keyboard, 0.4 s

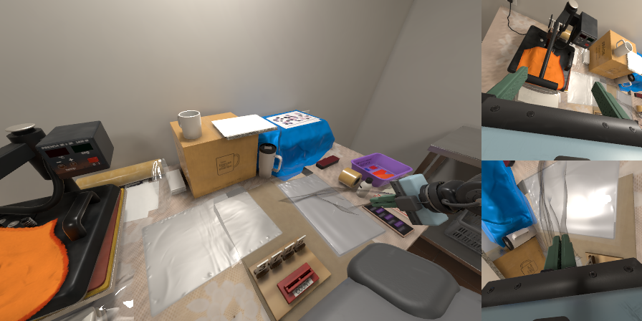R 409 372 330, -23 77 59, 29 64 -71, 2. L -472 -6 -55, -20 64 74, 86 -24 44, 110. Base. Head -29 34. Camera 573, 0 56 83, 100 0 0

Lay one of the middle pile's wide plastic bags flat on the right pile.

R> d11 f63 s29 i6 j3 x2
